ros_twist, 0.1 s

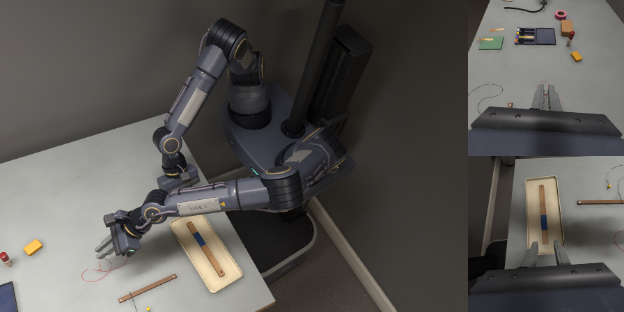R 473 98 90, 1 50 -86, 100 -2 0, 32. L 743 109 111, 68 -16 -71, -25 -97 -2, 9. Camera 836 654 1240, -41 -44 -80, -82 56 11

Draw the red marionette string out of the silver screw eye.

right_twist: {linear: {x: 0.008, y: -0.047, z: 0.075}, angular: {x: 0.00, y: 0.00, z: 0.00}}
right_gripper: {position: 0.032}
left_twist: {linear: {x: 0.007, y: -0.003, z: -0.226}, angular: {x: 0.01, y: 0.27, z: -0.07}}
left_gripper: {position: 0.008}
